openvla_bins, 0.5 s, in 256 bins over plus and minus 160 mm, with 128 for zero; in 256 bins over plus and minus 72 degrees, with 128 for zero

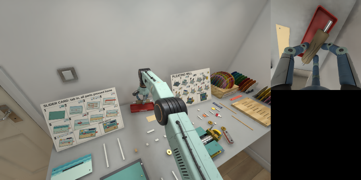R 60 84 850, 0 77 64, -16 -63 76, 38, tips 0 -30 150, 22 12 146, -22 13 147. Base. Camera 669, 0 -80 -60

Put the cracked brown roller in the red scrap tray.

128 141 138 128 128 128 42 128 128 128 128 128 128 128 128 128 128 128 128
